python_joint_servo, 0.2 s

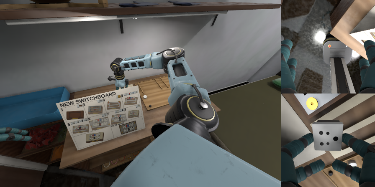R joints 100 65 -114 88 -83 76 -93, 492 -390 130, -3 2 -100, 40 -92 -3, 41, tips 19 -29 132, 19 28 130, -19 14 109, -19 -13 109. L joints 117 30 -115 85 -66 83 -42, 523 142 271, 0 0 -100, 0 -100 0, 112, tips 19 66 131, 19 -66 131, -19 -66 131, -19 66 131. Torso joints 706. Base. Head -54 46. Camera 101 -67 627, 40 -57 -72, -81 -58 0
right.servo_j([1.749, 1.132, -1.994, 1.530, -1.457, 1.330, -1.618])
right.gripper.move(0.041)
right.move_thumb(0.019, -0.029, 0.132)
right.move_index(0.019, 0.028, 0.130)
right.move_middle(-0.019, 0.014, 0.109)
right.move_ring(-0.019, -0.013, 0.109)
left.servo_j([2.048, 0.524, -1.999, 1.479, -1.146, 1.448, -0.731])
left.gripper.move(0.112)
left.move_thumb(0.019, 0.066, 0.131)
left.move_index(0.019, -0.066, 0.131)
left.move_middle(-0.019, -0.066, 0.131)
left.move_ring(-0.019, 0.066, 0.131)
torso.move(0.706)
base.move(0.000, 0.000, 0.000)
head.move(-0.949, 0.799)

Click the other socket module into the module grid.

right.servo_j([1.685, 0.875, -1.945, 1.325, -1.406, 1.329, -1.955])
right.gripper.move(0.026)
right.move_thumb(0.019, -0.025, 0.131)
right.move_index(0.019, 0.021, 0.129)
left.servo_j([2.049, 0.525, -1.998, 1.480, -1.145, 1.449, -0.731])
head.move(-0.946, 0.799)
